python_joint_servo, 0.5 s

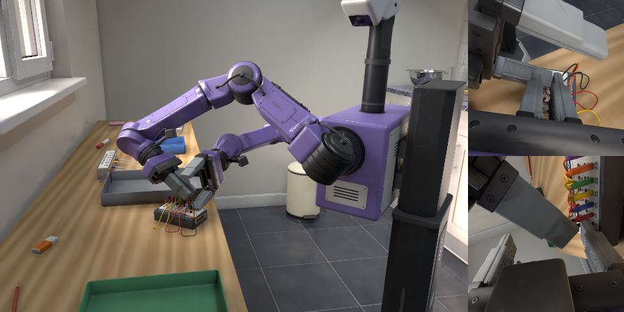R joints 84 -18 89 67 120 24 -138, 358 394 87, -16 95 -28, 0 -29 -96, 90. L joints 127 -8 -37 82 62 -137 22, 383 383 74, -81 -11 -58, -14 99 1, 14. Torso joints 570. Camera -269 1091 459, 56 -78 -29, -81 -58 0
right.servo_j([1.457, -0.306, 1.559, 1.178, 2.090, 0.425, -2.401])
right.gripper.move(0.090)
left.servo_j([2.217, -0.135, -0.640, 1.434, 1.091, -2.394, 0.389])
left.gripper.move(0.014)
torso.move(0.570)

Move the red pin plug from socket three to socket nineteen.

right.servo_j([1.529, -0.302, 1.534, 1.224, 2.079, 0.406, -2.282])
right.gripper.move(0.094)
left.servo_j([2.275, -0.129, -0.662, 1.462, 1.071, -2.431, 0.382])
